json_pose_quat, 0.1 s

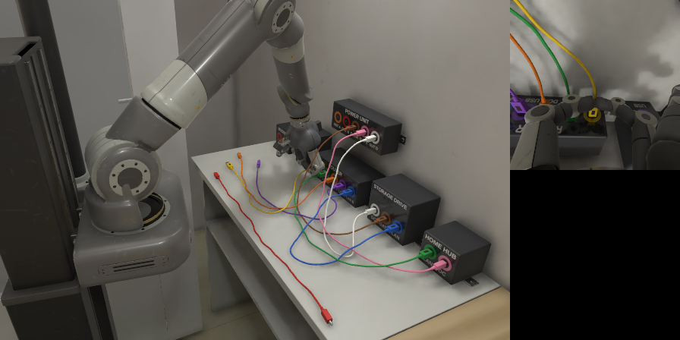R 576 361 43, 24 10 -97, -23 97 4, 0, tips 0 -12 158, 30 126 156, 0 9 160, -30 126 156. Camera 123 -699 648, 22 85 -47, 97 -25 0
{"arm": {"position": [0.576, 0.361, 0.043], "rotation": [0.125, -0.115, 0.985, 0.035], "gripper": 0.000, "thumb": [0.000, -0.012, 0.158], "index": [0.030, 0.126, 0.156], "middle": [0.000, 0.009, 0.160], "ring": [-0.030, 0.126, 0.156]}}

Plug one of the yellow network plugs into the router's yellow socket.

{"arm": {"position": [0.580, 0.358, 0.041], "rotation": [0.127, -0.121, 0.984, 0.040], "gripper": 0.015, "thumb": [0.000, -0.022, 0.158], "middle": [0.000, 0.020, 0.160], "ring": [-0.030, 0.125, 0.157]}}
